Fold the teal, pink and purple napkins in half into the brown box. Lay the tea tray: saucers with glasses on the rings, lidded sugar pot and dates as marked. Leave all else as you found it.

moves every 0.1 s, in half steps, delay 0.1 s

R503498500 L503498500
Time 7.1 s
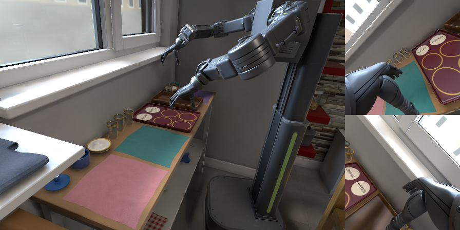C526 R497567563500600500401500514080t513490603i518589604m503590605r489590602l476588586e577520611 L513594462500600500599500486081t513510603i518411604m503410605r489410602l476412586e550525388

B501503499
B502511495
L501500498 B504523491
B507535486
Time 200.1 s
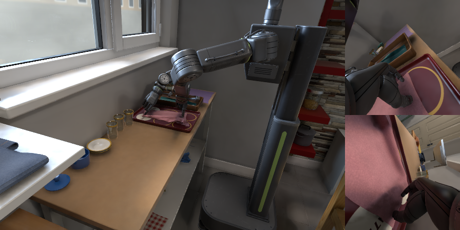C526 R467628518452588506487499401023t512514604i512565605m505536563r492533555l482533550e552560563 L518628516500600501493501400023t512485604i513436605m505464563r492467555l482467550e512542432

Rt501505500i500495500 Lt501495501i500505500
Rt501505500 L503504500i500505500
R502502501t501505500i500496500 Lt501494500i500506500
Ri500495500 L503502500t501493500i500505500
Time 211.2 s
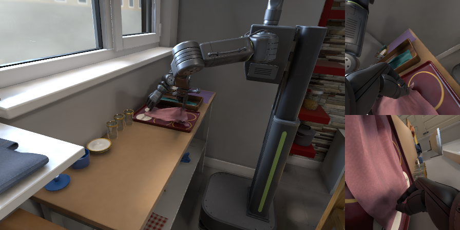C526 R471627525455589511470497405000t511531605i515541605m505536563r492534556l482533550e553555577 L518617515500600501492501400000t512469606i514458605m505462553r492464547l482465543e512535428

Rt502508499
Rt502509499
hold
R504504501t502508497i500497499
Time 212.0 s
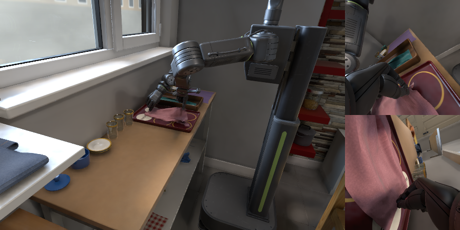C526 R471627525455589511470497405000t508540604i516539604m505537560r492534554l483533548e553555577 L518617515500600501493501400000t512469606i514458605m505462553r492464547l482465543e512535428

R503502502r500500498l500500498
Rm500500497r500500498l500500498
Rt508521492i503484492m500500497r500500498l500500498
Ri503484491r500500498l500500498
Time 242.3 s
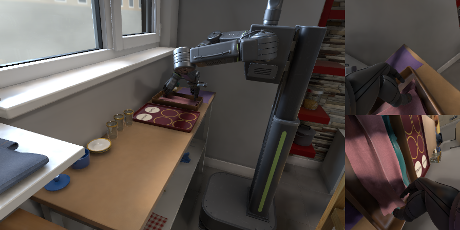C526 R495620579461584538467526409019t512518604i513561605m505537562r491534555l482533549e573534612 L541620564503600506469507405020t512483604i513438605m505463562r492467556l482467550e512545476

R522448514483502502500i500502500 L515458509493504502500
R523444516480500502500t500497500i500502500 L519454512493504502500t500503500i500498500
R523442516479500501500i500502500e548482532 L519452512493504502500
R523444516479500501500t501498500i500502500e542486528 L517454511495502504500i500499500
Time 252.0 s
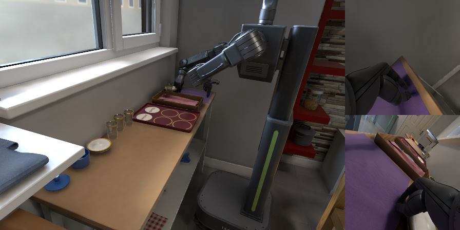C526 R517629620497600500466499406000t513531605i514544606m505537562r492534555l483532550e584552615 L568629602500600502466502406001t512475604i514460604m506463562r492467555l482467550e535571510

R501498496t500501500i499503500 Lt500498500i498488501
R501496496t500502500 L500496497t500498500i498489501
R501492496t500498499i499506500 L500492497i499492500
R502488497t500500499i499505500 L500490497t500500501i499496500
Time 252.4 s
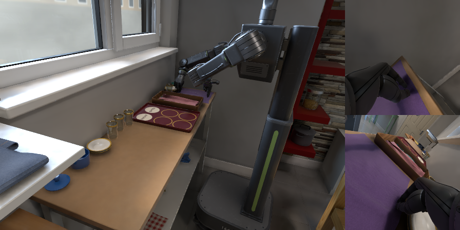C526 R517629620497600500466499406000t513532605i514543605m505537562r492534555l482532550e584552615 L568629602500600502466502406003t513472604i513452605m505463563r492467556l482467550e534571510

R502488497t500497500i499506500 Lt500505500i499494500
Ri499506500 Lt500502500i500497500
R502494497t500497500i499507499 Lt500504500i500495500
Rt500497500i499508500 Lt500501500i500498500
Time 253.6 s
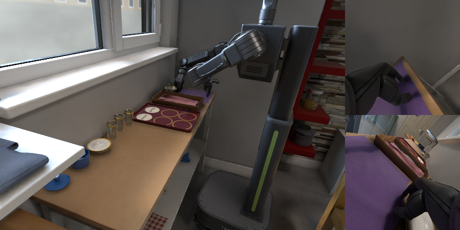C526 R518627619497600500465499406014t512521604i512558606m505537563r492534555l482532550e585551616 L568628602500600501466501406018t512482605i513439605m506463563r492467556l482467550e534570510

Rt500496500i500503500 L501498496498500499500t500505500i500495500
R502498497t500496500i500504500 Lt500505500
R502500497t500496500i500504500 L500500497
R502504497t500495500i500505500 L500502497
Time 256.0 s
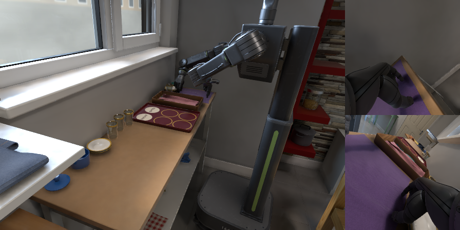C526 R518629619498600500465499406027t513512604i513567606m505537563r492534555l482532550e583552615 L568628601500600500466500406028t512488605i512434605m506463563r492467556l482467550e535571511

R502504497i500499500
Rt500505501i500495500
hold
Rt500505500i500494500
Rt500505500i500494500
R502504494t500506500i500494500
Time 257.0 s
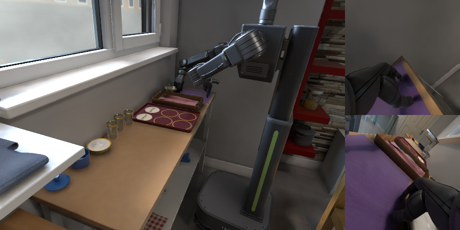C526 R518629619498600500465499406019t513513605i513553606m505537563r492534555l482532550e584552615 L568628601500600500466500406028t512488605i512434605m506463563r492467556l482467550e535571511

R502502497i501494500
R502504497
Ri500495500
Ri501494499
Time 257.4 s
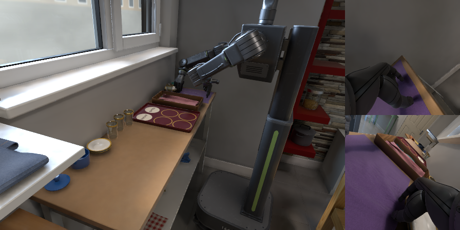C526 R518629619498600500465499406017t513513605i513548606m505537563r492534555l482532550e584552615 L568628601500600500466500406028t512488605i512434605m506463563r492467556l482467550e535571511

Ri501493499
Ri501495499
Ri501496499
Rt500506499i500498499
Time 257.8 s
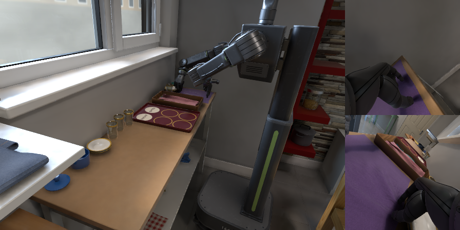C526 R518629619498600500465499406014t513513605i515541605m505537563r492534555l482532550e583552615 L568628601500600500466500406028t512488605i512434605m506463563r492467556l482467550e535571511

Rt500514498i501492497m500500499r500500499l500501499
R502502497t501520496i502487494m500500497r500500497l500500498
Rt502523495i503485493
R502502494t502521495i503488493m500500497l501500498
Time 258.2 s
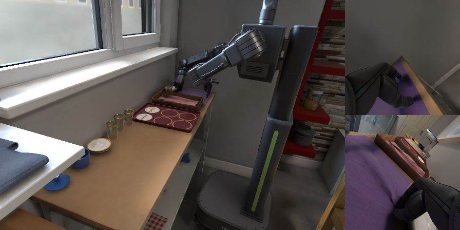C526 R518629620498600499465499406000t513524603i516531601m505537560r492534553l482533548e584552615 L568629602500600500466500406028t512488605i512434605m506463563r492467556l482467550e535571511

R502502494m500500497r500500498l501500498
Rt502517496r500500498
Rt502517495i502492495m500500497r500500498l500500498
Rr500500498l500500498
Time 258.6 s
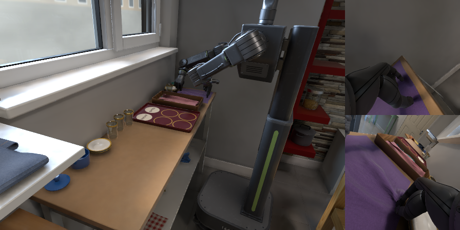C526 R518629620498600499465499406000t512525604i516531601m506537556r492534551l483533546e584552615 L568628601500600500466500406028t512488605i512434605m506463563r492467556l482467550e535571511

Rt503518495m500500498r500500498
Rm500500498r500501498l500501498
Rm500500498
R500498497500500500500
R501498496m500501498r500501499l500501499
Rm500501499
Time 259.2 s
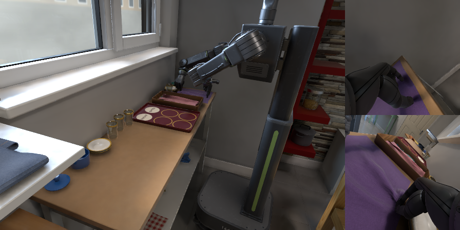C526 R518629620498600500465499406000t512526604i516531601m506537553r492535548l482534543e584552615 L568628601500600500466500406028t512488605i512434605m506463563r492467556l482467550e535571510

R501496493t503517494
R502490494r499501499l500501500
R502486494
R502482497
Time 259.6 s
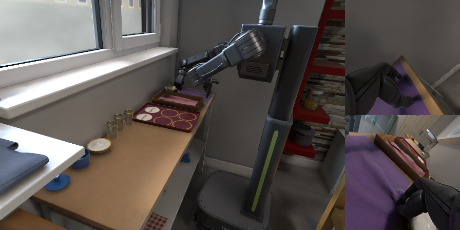C526 R518628619498600499465499406000t510528604i516532601m506538553r491536547l482535543e584552616 L567628601500600500466500406028t512488605i512434605m506463563r492467556l482467550e535571510

R502482497
R502484497
hold
Ri501493496
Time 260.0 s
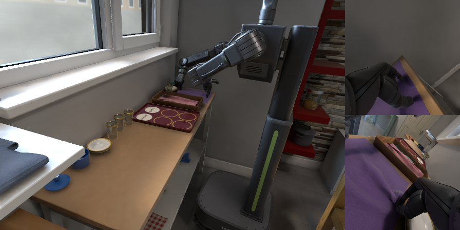C526 R518626619498600499465499406000t510528604i516532601m506538553r491536547l482535543e585551617 L567628601500600500466500406028t512488605i512434605m506463563r492467556l482467550e535571511

hold
Rt504514496i501494497m500500499l500500499
Rt504510497i501497498
R502496497t503507498i500502500m500499503r500500501l501499502
R504496495t502502500i499512503m500499505r500498505l501498506
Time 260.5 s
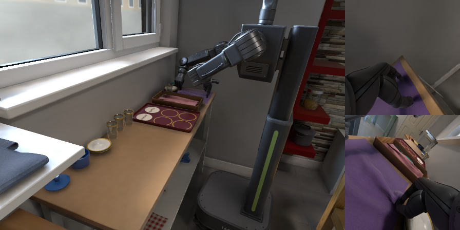C526 R518626619498600499465499406000t510529603i515536603m506537554r491536548l482535544e586550617 L567628601500600500466500406028t512488605i512434605m506463563r492467556l482467550e535571510

R506494495t502499501i499516503m500499506l501498507
R508492496t501496501i498515502m500500505
R508490496m500500505r500500502l500499502
R509490495t501496500i499506500m500500504l500500501
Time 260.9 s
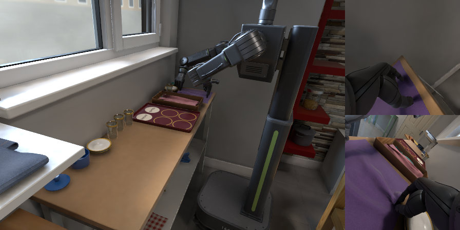C526 R519625619498600499465499406005t511527604i514552605m506537560r491534552l482533549e587550618 L567628601500600500466500406028t512488605i512434605m506463563r492467556l482467550e535571511

R508492493t501496500m500500502r500500502
R509492495t501495500i500505500
Rr500500502
R505496496t500496500i499504500
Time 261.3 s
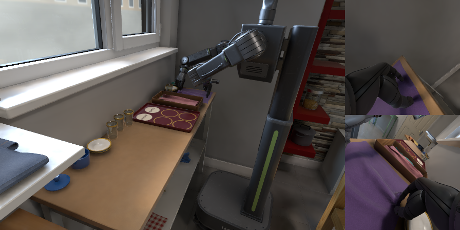C526 R520624619498600499465499406013t512521604i513557605m506537562r491534555l482533550e589549619 L567628601500600500466500406028t512488605i512434605m506463563r492467556l482467550e535571510

R505498496t500497500i499503500
R505500496t500496500i499504500
Rt500496500i500504500
R504502495t500496500i500504500
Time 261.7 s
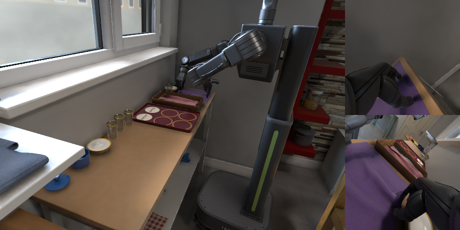C526 R520624619498600499465499406019t512518604i513561605m506537562r491534555l482533550e589549619 L567628601500600500466500406028t512488605i512434605m506463563r492467556l482467550e535571510

R504502495t500496500i500503500
R504504495i500502500
R504508495
R502510497i500501500
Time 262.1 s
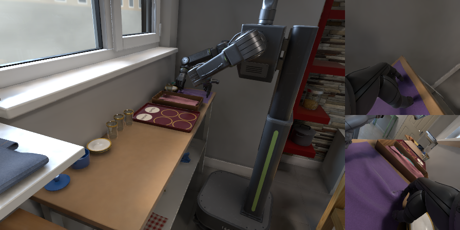C526 R521625618498600499465499406024t512514604i513564605m506537562r491534555l482533550e589549619 L567628601500600500466500406028t512488605i512434605m506463563r492467556l482467550e535571510

R502514497
R502514497
R502512497
R502508497
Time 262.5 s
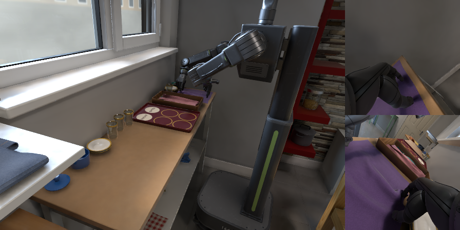C526 R521628618498600499465499406024t512514604i513565605m506537562r491534555l482533550e589551619 L567628601500600500466500406028t512488605i512434605m506463563r492467556l482467550e535571510

R501504498500500500500
hold
hold
hold
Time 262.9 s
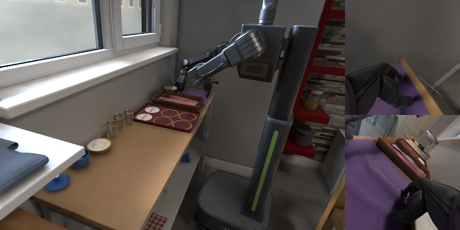C526 R521628618498600499465498406024t512514604i513565605m506537562r491534555l482533550e588551618 L567628601500600500466500406028t512488605i512434605m506463563r492467556l482467550e535571510

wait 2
R502500497
hold
R502502497
hold
R501502496
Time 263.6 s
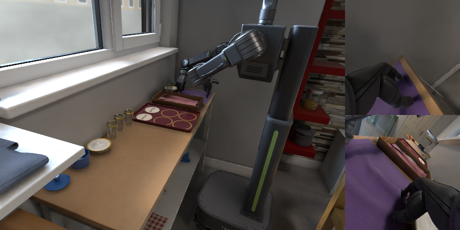C526 R521629618498600499465498406024t512514604i513565605m506537562r491534555l482533550e588552618 L567628601500600500466500406028t512488605i512434605m506463563r492467556l482467550e535571510

hold
R501502496
Rt500501500i500499500
R501500498t501509499i501492499m500500499r500500499l500500499
Rt502516498i502486498m500500497r500500497l501500498
Rt502520496i502483496
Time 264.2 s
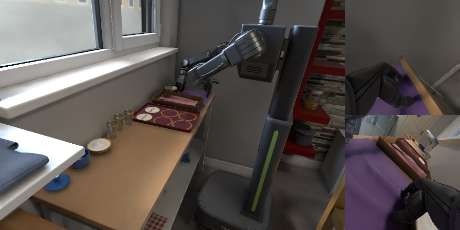C526 R521629619498600499465499406017t512518604i514557604m506537561r491534554l482533549e588552618 L568629601500600500466500406028t512488605i512434605m506463563r492467556l482467550e535571511

R501500496t501518496i501487497m500500497l501500498
Rt500508498i500494499m500500497r500500498l501500498
Rt500500501i500501501r500500498
R502500497t499497502i499503502m500500497r500500498l500500498
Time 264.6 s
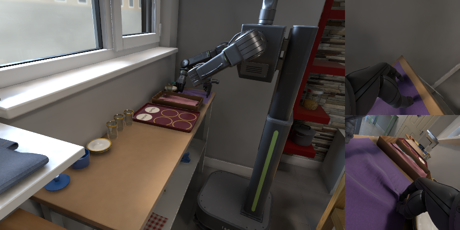C526 R521629618498600499465498406000t513531602i514547603m506537557r492534551l483533546e588552618 L567628601500600500466500406028t512488605i512434605m506463563r492467556l482467550e535571511

Rt500497502i499503502r500500498l500500498
Rt500497501i499503501r500501499l500501499
Rm500500501
Rt500497501m500500502r500501501l500501501
Ri500503501l500500501
Rt499494502i499505502m500499502r500500502l500500501
Rt499491502i499507502m500500504r500500503l500500502
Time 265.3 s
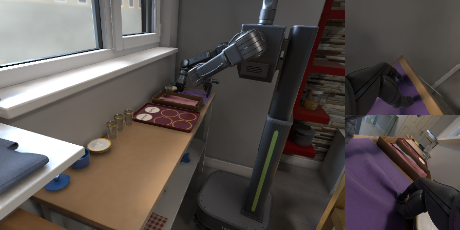C526 R521629618498600499465498406000t513530603i514550604m506537557r492535551l482534546e588552618 L567628601500600500466500406028t512488605i512434605m506463563r492467556l482467550e535571511

Rt499490502i499509502m499500504l500500503
Rt500490501i499509501m499500504l500500501
R501500498t500490501i499509501r500500502l500500501
Rt500490501i499508500l500500501
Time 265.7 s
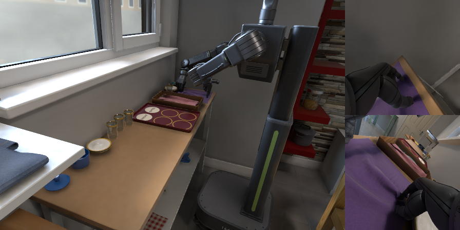C526 R521629618498600499465498406011t513523604i513556605m505536562r492535554l482534548e588552618 L567628601500600500466500406028t512488605i512434605m506463563r492467556l482467550e535571511

Rt500491501i499507500
Rt500500501i500499500r500499501l501499501
Rt500509499i501489499m500500499r500499499l501499500
Rt501516496i502482496m500500497r500500498l500500498
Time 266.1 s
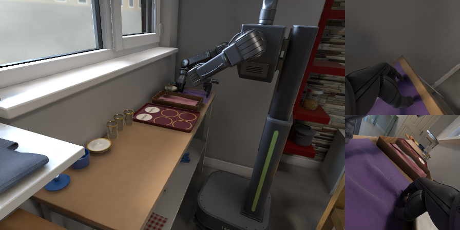C526 R521629618498600499465499406011t513523604i513557605m505536562r492534555l482533549e588552618 L567628601500600500466500406028t512488605i512434605m506463563r492467556l482467550e535571511

Rt501518495i502483495l501500498
Rt502514496i502488496m500500497r500500498l501500498
Rt501509497m500500497r500500498l501500498
Rt501507498i501493498r500500498
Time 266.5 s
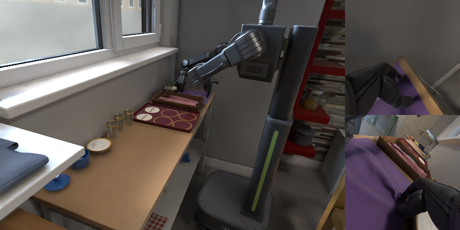C526 R521629618498600499465498406000t513534602i514546603m505536558r492534552l483533546e588552618 L567628601500600500466501406028t512488605i512434605m506463563r492467556l482467550e535571511

Rt500503499i500496499m500500497r500500498l500500498
Rt501506498i501493498r500500498l500500498
Rt501504499i501495499m500500497r500500498
R500500497t501502500i500498500r500500498l500501498
Rt500500501i499499500m500501499r500501498l500501499
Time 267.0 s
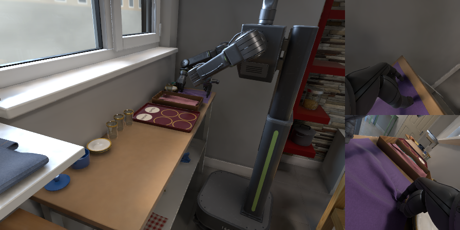C526 R521629618498600499465498406000t513534602i514546604m505536554r492534549l482533544e588552618 L567628601500600500466500406028t512488605i512434605m506463563r492467556l482467550e535571511

Rt500504499i500496499r500501499
Rt501511496i502490496r499501500
Rt501513495i502488495r499501499l500501500
Rt502513495i502487495m500501499
R502500497r500501499
Rl500500499
Rt502513495
Ri503486494
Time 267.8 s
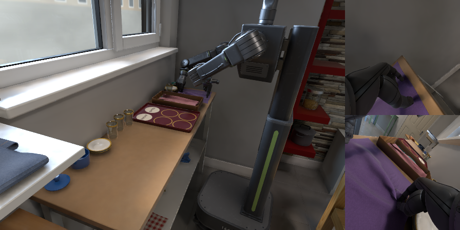C526 R521629618498600499465498406000t513534603i514546604m505538553r491536547l482535543e588552618 L567628601500600500466500406028t512488605i512434605m506463563r492467556l482467550e535571511

hold
hold
Rt500513495
hold
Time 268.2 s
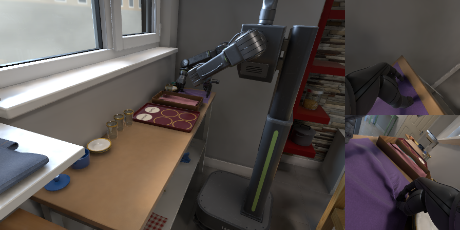C526 R520629618498600499465498406000t514535603i520545604m505538553r491536547l482535542e588552618 L567628601500600500466500406028t512488605i512434605m506463563r492467556l482467550e535571511

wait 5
R502498497 L500496497
R502496497 L500494497t500499500
R502492497 L497492498
R501486498 L497490498t500498500i500501500
R501482498 L495490496t500499500
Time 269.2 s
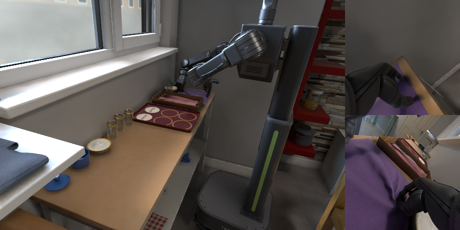C526 R521629618498600499465498406000t512536603i520544604m505538553r491536547l482535542e589552618 L567628601500600500466500406027t512488605i512434605m506463563r492467556l482467550e534570510

R502478497500500503500t503512495 L495492496
R502476497502500504500 L495494496
R501476496504500505500 L494496498
R501474496504500505500
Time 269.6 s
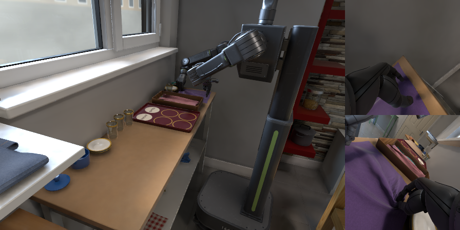C526 R521626618497600500465499406000t511537602i520543604m505538553r491536547l482535542e591550620 L566627601500600500466500406026t512487605i513434605m506463563r492467556l482467550e533570510

R501474496504500505500 L495496496
R502478497504500505500 L497496498503500500500
R502482497 L497496498
R502488497
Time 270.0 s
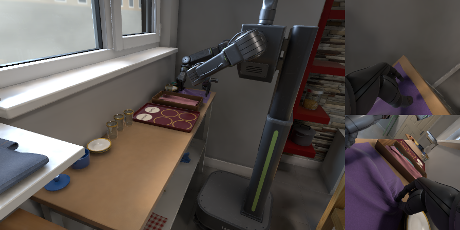C526 R521622618494600502465499406000t511537602i520543604m505538553r491536547l482535542e593548622 L565627601500600501466501406026t512487605i513434605m506463563r492467556l482467550e533570510

hold
hold
hold
hold
hold
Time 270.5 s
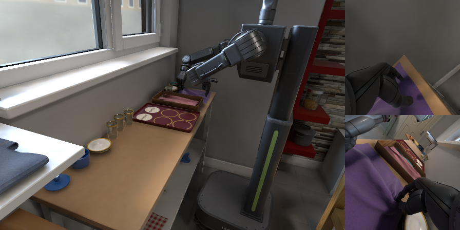C526 R521622618493600502465499406000t511537602i520543604m505538553r491536547l482535542e594547622 L565627602500600501466502406026t512487605i513434605m506463563r492467556l482467550e533570510

L500500497
L500504497
L498506496499500502500
L498508496
L497508498
hold
